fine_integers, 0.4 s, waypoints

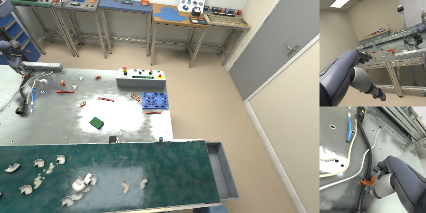R 239 -474 52, 0 0 -100, -30 -95 0, 19, tips 15 23 125, 15 71 126, 7 44 74, -10 40 66, -22 39 60. L 501 220 328, -11 -57 -82, -37 78 -50, 96, tips 15 12 123, 21 -106 124, 4 -106 125, -13 -107 122, -28 -104 102. Base. Camera 1175 -1526 1011, 19 53 -83, 98 -15 13
23852,-47381,5232,-31032,4781,44,1890,1493,2343,12452,1522,7076,12581,667,4389,7378,-966,3995,6581,-2151,3874,5951,50113,22004,32845,4795,-27658,8402,9600,1507,1200,12309,2109,-10569,12422,398,-10623,12529,-1252,-10690,12154,-2812,-10439,10221,0,0,0

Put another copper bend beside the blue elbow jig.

24037,-47241,2222,-31076,4896,89,1863,1488,2327,12452,1517,7000,12574,664,4351,7343,-971,3994,6579,-2133,3871,5958,50146,21999,32828,4796,-27654,8400,9600,1504,1195,12310,2112,-10563,12425,397,-10616,12531,-1257,-10692,12153,-2815,-10435,10223,-7,0,4
